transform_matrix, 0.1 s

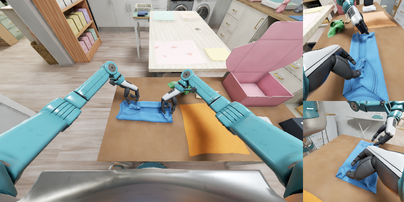R 430 -98 847, -59 -1 -81, 0 100 -1, 13, tips 15 27 125, 15 66 125, 6 44 74. L 495 115 857, -51 0 -86, -39 89 23, 13, tips 15 -27 124, 15 -66 125, 6 -44 74. Base. Head 0 54. Camera 137 0 1364, 58 0 -81, 0 -100 0
right matrix: -0.810 -0.003 -0.587 0.430 0.002 1.000 -0.007 -0.098 0.587 -0.007 -0.810 0.847; gripper: 0.013; thumb: 0.015 0.027 0.125; index: 0.015 0.066 0.125; middle: 0.006 0.044 0.074
left matrix: -0.770 -0.387 -0.507 0.495 -0.450 0.893 0.001 0.115 0.452 0.229 -0.862 0.857; gripper: 0.013; thumb: 0.015 -0.027 0.124; index: 0.015 -0.066 0.125; middle: 0.006 -0.044 0.074
base: 0.000 0.000 0.000
head: -0.002 0.949

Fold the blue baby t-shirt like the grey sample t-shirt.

right matrix: -0.889 -0.002 -0.457 0.428 0.000 1.000 -0.004 -0.090 0.457 -0.004 -0.889 0.863; index: 0.015 0.067 0.126
left matrix: -0.838 -0.389 -0.382 0.493 -0.422 0.907 0.001 0.122 0.346 0.162 -0.924 0.871; thumb: 0.015 -0.026 0.124
